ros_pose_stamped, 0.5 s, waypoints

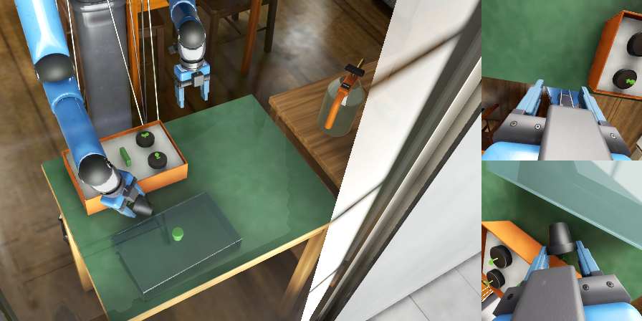R 547 -107 48, -5 41 -91, 68 -65 -33, 54. L 308 159 141, 12 1 -99, 8 -100 0, 70. Base. Camera 1316 -313 1239, -52 36 -77, 43 89 12
right_pose: {position: {x: 0.5474, y: -0.1066, z: 0.0479}, orientation: {x: -0.908, y: -0.363, z: -0.053, w: 0.202}}
right_gripper: {position: 0.0542}
left_pose: {position: {x: 0.3078, y: 0.1593, z: 0.1409}, orientation: {x: -0.997, y: -0.038, z: -0.060, w: 0.004}}
left_gripper: {position: 0.0703}
base: {forward: 0.0000, left: 0.0000, turn_left: 0.000}

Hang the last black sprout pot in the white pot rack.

right_pose: {position: {x: 0.5321, y: -0.1251, z: 0.1448}, orientation: {x: -0.870, y: -0.458, z: -0.107, w: 0.149}}
right_gripper: {position: 0.0443}
left_pose: {position: {x: 0.3076, y: 0.1592, z: 0.1410}, orientation: {x: -0.997, y: -0.038, z: -0.061, w: 0.004}}
base: {forward: 0.0000, left: -0.0001, turn_left: 0.000}
